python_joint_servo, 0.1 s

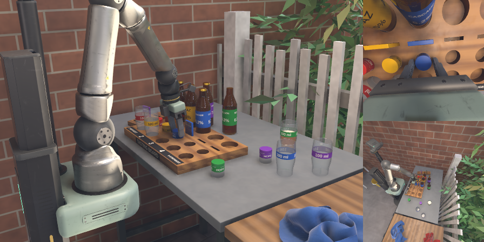R joints -14 7 10 135 -10 30 31, 385 131 54, 16 0 -99, 0 -100 0, 50. Torso joints 413. Base. Camera -235 -1000 522, 47 83 -32, 86 -50 -3
arm.servo_j([-0.239, 0.130, 0.170, 2.352, -0.170, 0.524, 0.549])
arm.gripper.move(0.050)
torso.move(0.413)
base.move(0.000, 0.000, 0.000)

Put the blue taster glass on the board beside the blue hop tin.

arm.servo_j([-0.236, 0.112, 0.173, 2.345, -0.157, 0.549, 0.536])
